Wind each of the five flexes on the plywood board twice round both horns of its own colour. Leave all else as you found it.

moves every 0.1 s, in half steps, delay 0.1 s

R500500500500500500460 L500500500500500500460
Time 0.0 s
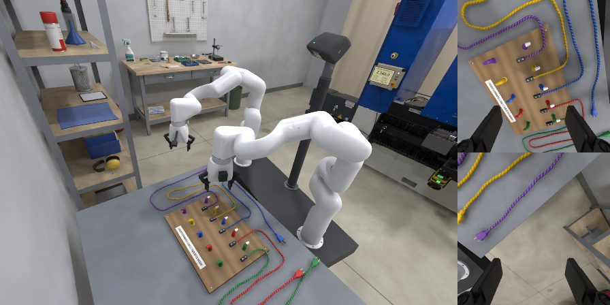C534 R446676514500600499400500507089e539586557 L503663425497600502597503525089e611586417

R506502495498498500460 L510504497502486500460
R519502487496496500460 L527510492506462502460
R532504478494494502460 L541514487508446503466
R538504473492494501471 L543514485508440505500
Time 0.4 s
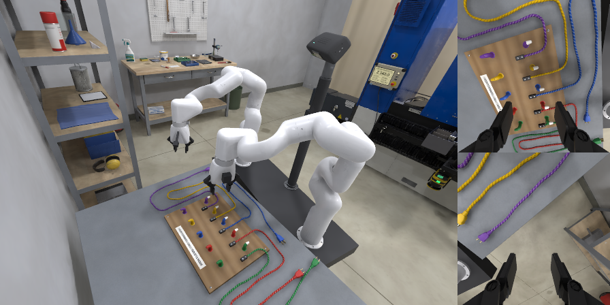C534 R449676512500600497400500505033e542586557 L508665424495600504589503545046e616586417

R545508467490492499500 L543516487508442505500
R551508464488490499500 L543516487507440507500
R555508460488490501500 L541514485507442507500
R559510461488490501500 L541514485507442507500
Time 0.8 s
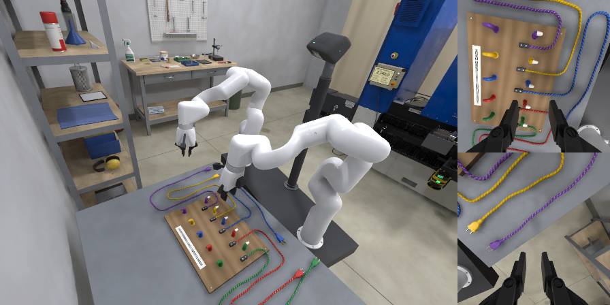C534 R459678504500599490400500499023e550586558 L516668421489599506562502578046e628586418

R558508458486488499500 L541514485505442508500
R560508459486488499500 L543516485503440508500
R558508458486490499500 L541514487503442508500
R560510457486490499500 L543516485503442508500
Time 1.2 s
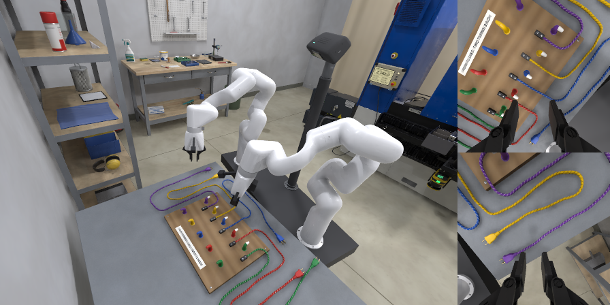C534 R471679496502598481400500491023e557587560 L525671418481598503525502597046e641589422

R560510459486488499500 L543514485501442510500
R560508459486488499500 L543516485499442510500
R560508459488490497500 L541514485499442510500
R560508459488490497500 L541516485497442508500
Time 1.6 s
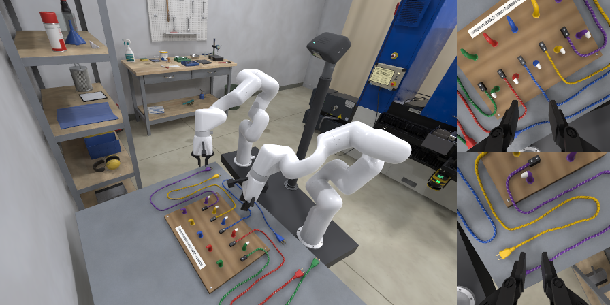C534 R483681487505596472401500483023e562588563 L534674415475597494483501599046e653596429

R562508457486488497500 L543514485497440508500
R560508459486488497500e515504511 L543514485497440508500
R560510459486488497500e511504509 L543514483495442508500
R560508457486488497500 L543516483493442507500
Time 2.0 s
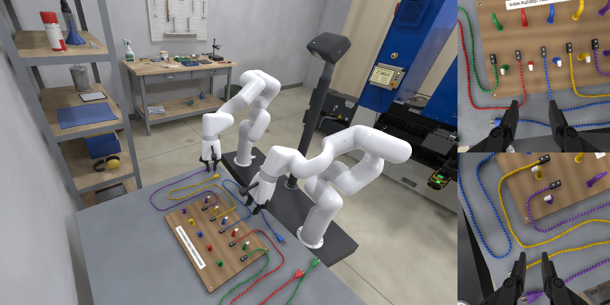C534 R496683478509593464403500475023e565589565 L543677412474595481444501583046e663605438

R559508461486490495500 L543514485493442507500
R560508459486490495500 L543514483493442507500
R560508459486490497500 L543516483494442505500
R562510459488488497500 L545514486492440503500
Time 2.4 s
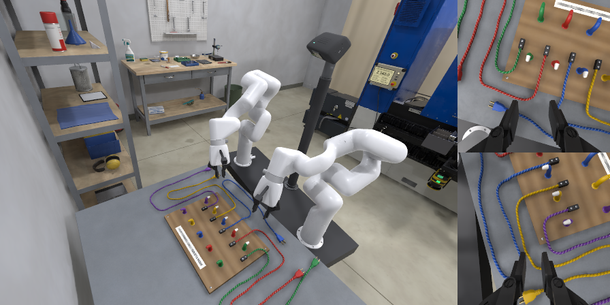C534 R508685470515589457405500468023e564589568 L552680409480592467415500553046e669615447

R562508459488488495500 L545514486492440501500
R560510459488488495500 L543514485492442503500
R558508458486490495500 L545516484492442501500e490530543
R557508460486490495500 L547514486490440501500
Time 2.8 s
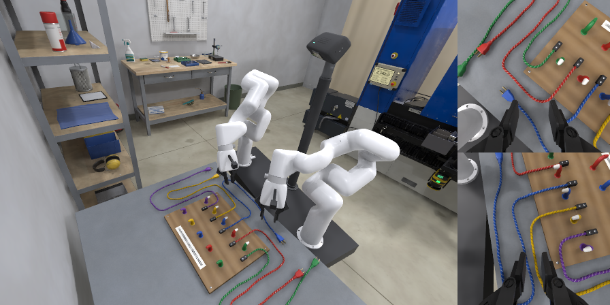C534 R521687462521585451408500460023e561588567 L561683406494590456401500513046e669622455

R553506464488490495500 L545512488490440499500
R549506466490490495500 L545514488492442497500
R540506471492492495500 L545516486492442497500
R534506477492494495500 L545514486492442497500
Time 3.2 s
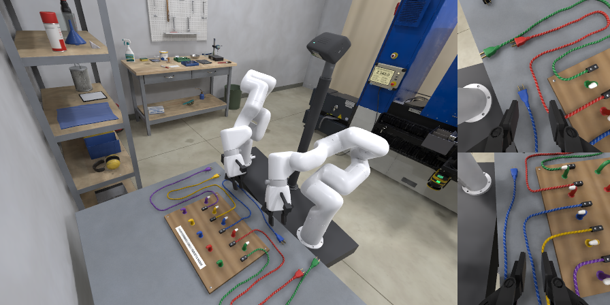C534 R530688455528580447411500454023e556587565 L570686403514586452404500472046e664625463

R525500484 L535510491494456498500
R509500493 L516504495498478498500
hold
L500500500
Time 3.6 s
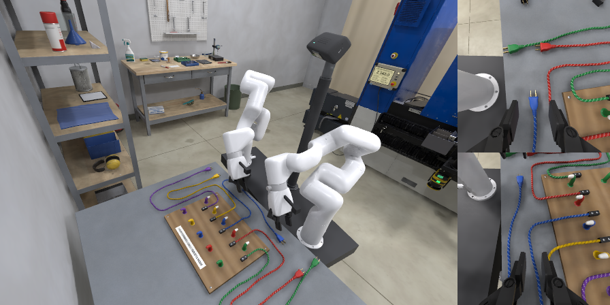C534 R534688453529579446412500453023e555586564 L575687401525585453412499453046e660625467

hold
hold
Le504470476
Le508444448
R500502500 Le510428429
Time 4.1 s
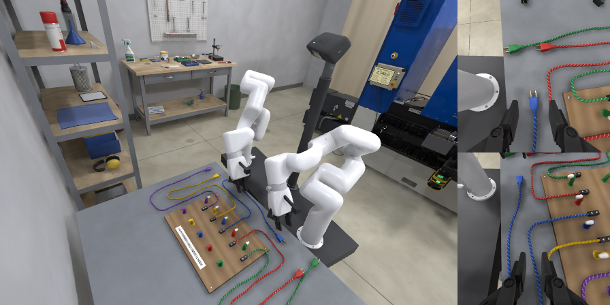C534 R534688453529579446412500453023e555586564 L575688402525585453412500453046e660623465

R502524500 L502522494500496500500e500420426
R506554498500498500500 L505554486500490500500
R506570496 L510574481500490498500
R502562500 L505562492498494500500
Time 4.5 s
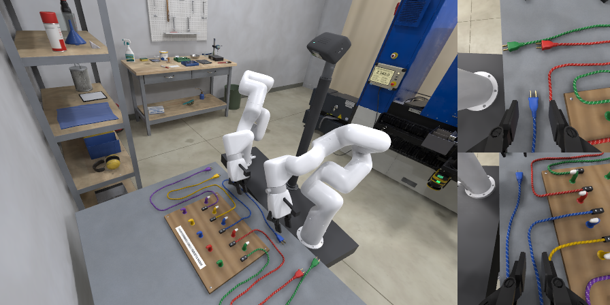C534 R534695452530579446412501452023e549586558 L576694400527585455414500449046e656611456

R502550498 L504550494
R500536502 L502538498
R502520500 L500522500
hold
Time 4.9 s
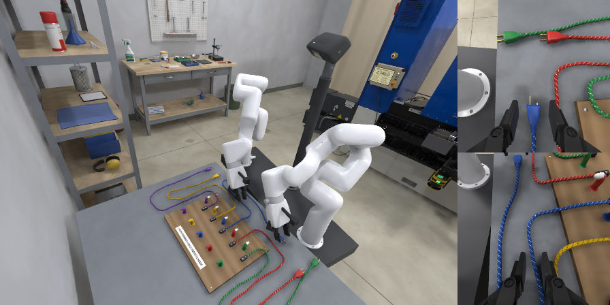C534 R534704453530579446412500452023e543586551 L576704399528585455415500447046e651606455

hold
R498500500 L500500500
hold
hold
R500504500
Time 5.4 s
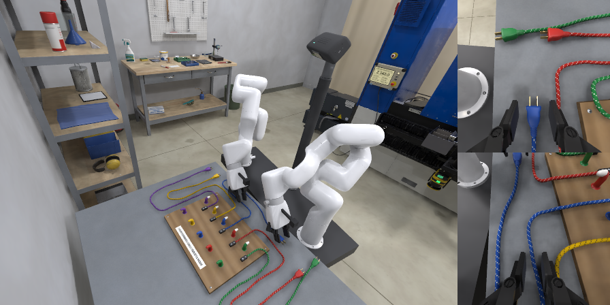C534 R534705452530579446412500452023e543586551 L576704399528585455415500447046e652607455

R500508500
R500510500
R500510500
R500510500
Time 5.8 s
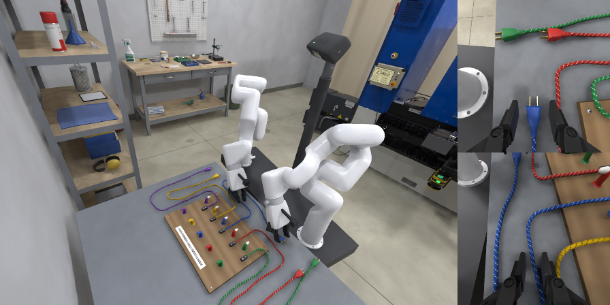C534 R534707452530579446412500452023e541587549 L576704399528585455415500447046e652607455

R500510500
R500500500
hold
hold
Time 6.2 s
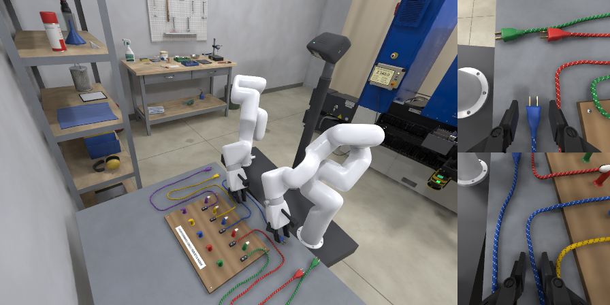C534 R534707452530579446412500452023e541587549 L576704399528585455415500447046e652607455

hold
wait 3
Le499486482
Le497476468
L500504500e492476469
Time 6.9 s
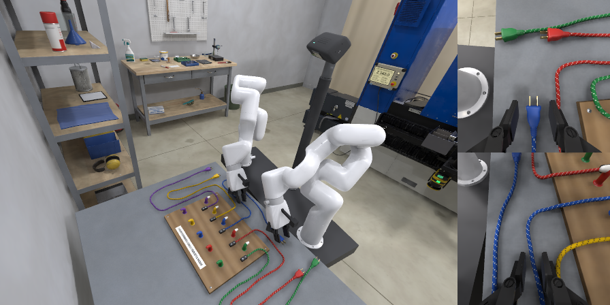C534 R534707452530579446412500452023e541587549 L576704399528585455415500447046e651604452

R502502502 L500514500e487482481
L500516500
L502510500
hold
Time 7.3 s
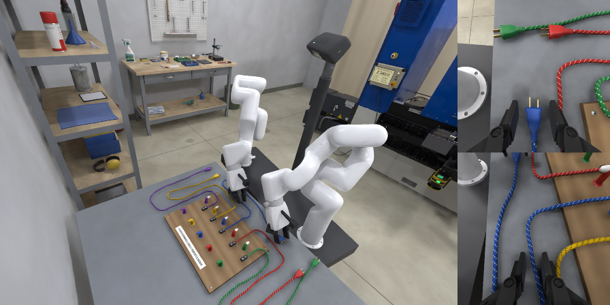C534 R534707452529579446412500452024e541587549 L576706399528585455415500447046e649601450

hold
hold
R500502500500500500490 L500500500500500500460
R500502500500500500490 L500500500500500500460
R500502500500500500490 L500500500500500500460
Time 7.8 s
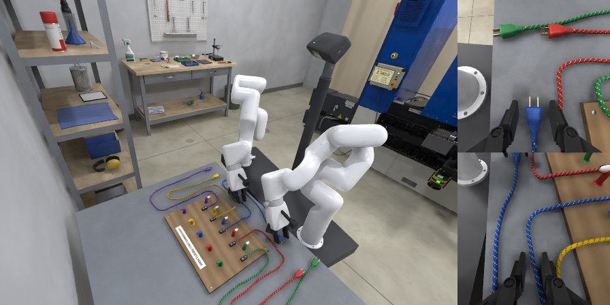C534 R535707453530579446412500452020e541587549 L576706399528585455415500447039e649602450

R500502500500500500485 L500500500500500500468
hold
hold
R500502500
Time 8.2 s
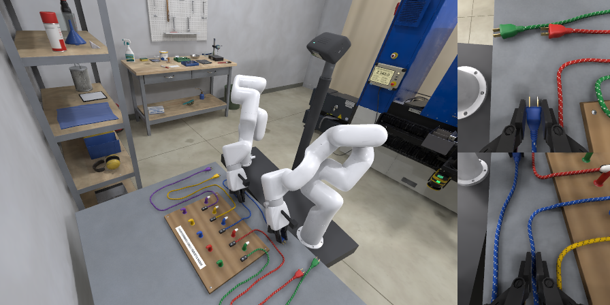C534 R535707453529579446412500452006e541587549 L576706399528585455415500447023e649602450

hold
L500486500500502500500
L498454498500504500500
L495420494500510500500
L489398485498520498500
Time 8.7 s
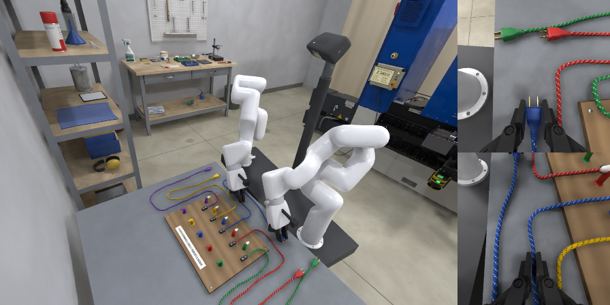C534 R535707453530579446412500452006e541587549 L576701399526585454414499449023e657607450

R496500502500504500500 L486392475496526498500
R490494505500508500500 L481390464496528498500
R479486512500512500500 L479392456494528498500
R469478514500516500500 L474392452494530498500
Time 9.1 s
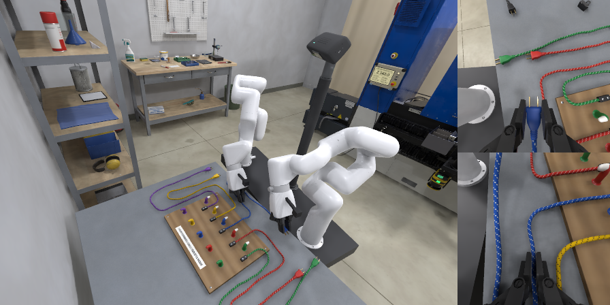C534 R533706454528579445411500455006e543586551 L573679393518584449406500466023e665615452

R466478519500518500500 L474396450494530498500
R462476521500520500500 L472398448496530498500
R460476523500522500500 L472398446496530500500
R458478521500524500500 L470398445494530500500
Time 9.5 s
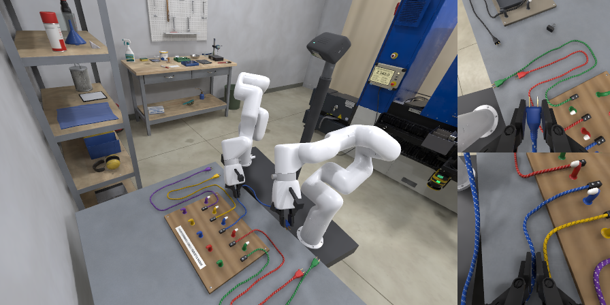C534 R526701457520579442405500467006e549586558 L568658383507583445401500487023e664613451

R460480523500522500500 L472398448494530500500
R460482523500522500500 L472398448494530500500
R460484523500522500500 L472398448496530502500
R460486523500524500500 L472398448496530502500
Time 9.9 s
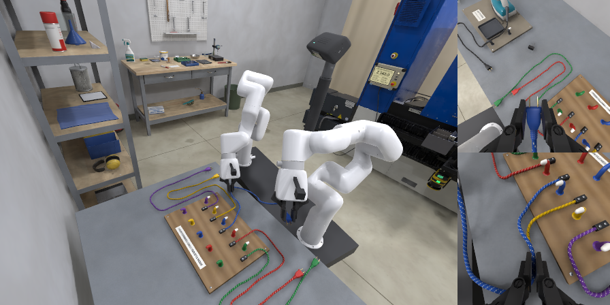C534 R518698462511579439401500483006e554586563 L562637372495581442400500508023e661608447

R458486523500524502500 L474398450496530502500
R458490525502524500500 L472400450496530502500
R462490521502522500500 L474404452496528500500
R464492519500520500500 L474408454496526500500
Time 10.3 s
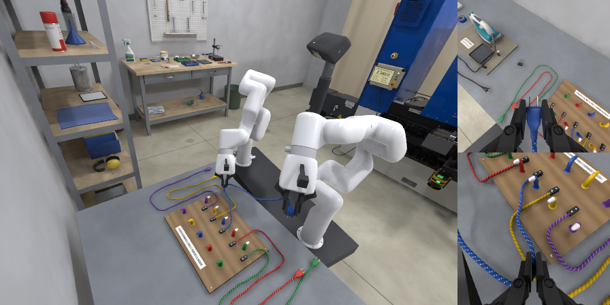C534 R509695467500579438400500500006e557587566 L557617362482580443404500529023e657602441

R473494516500514502500 L481428462498520502500
R485498511500508500500 L489464481500512502500
hold
L498500502
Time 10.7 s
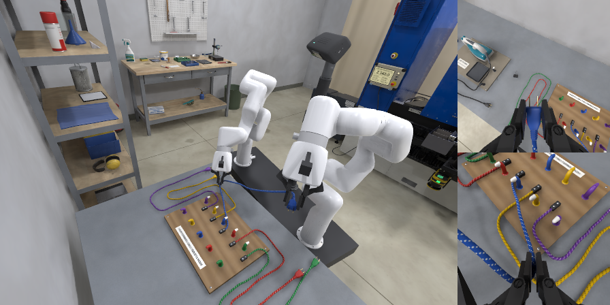C534 R505694469495578438400500508006e558587567 L553605356475580445409500541023e655598436

hold
hold
hold
hold
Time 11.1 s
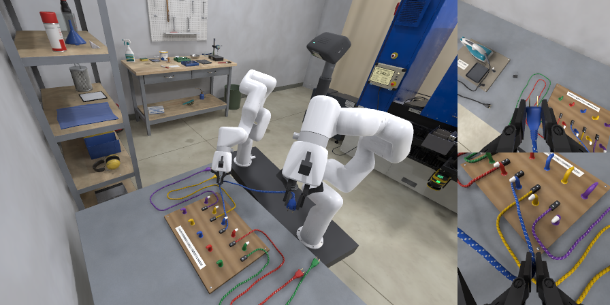C534 R505694469495578438400500508006e558587567 L553605356475579444409500541023e655599436

hold
hold
hold
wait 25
R485474489502502500500 L503488488498496500500
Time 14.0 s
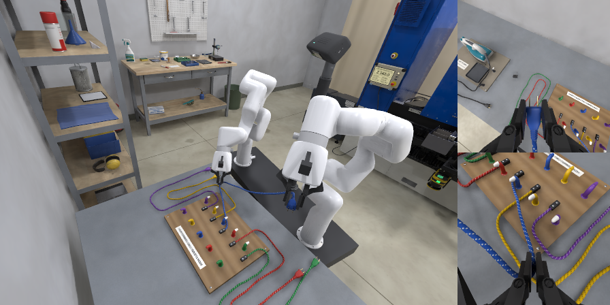C534 R505694469495578438400500509006e558587567 L553605356475579444409500541023e655599436

R470444474502504500500 L506474476496494502500
R452422452500506502500 L509460463496490502500
R445426441500506500500 L510456453494488502500
R432432426498508500500 L508456450494488502500
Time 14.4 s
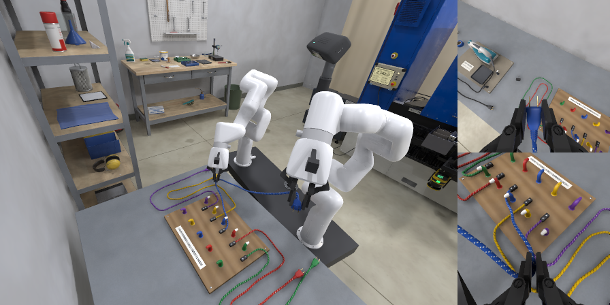C534 R496681460492579439401500512006e559587566 L555598349478577441406500535023e651596436

R430448422500506500500 L508462452494488502500
R429464414500506502500 L508466454494490504500
R431480408 L505476458494490502500
R438496401498502500500 L507478458496490502500
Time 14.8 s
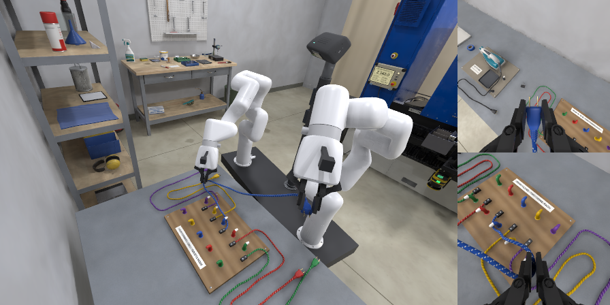C534 R482673443490579440401500516006e544586554 L557591340482575436404500527023e646593434

R444506395 L505482462498492500500
R457512388498498500500 L511484461498492500500
R471518387498496502500 L513486465498492500500
R483530390498494502500 L512490471498492500500
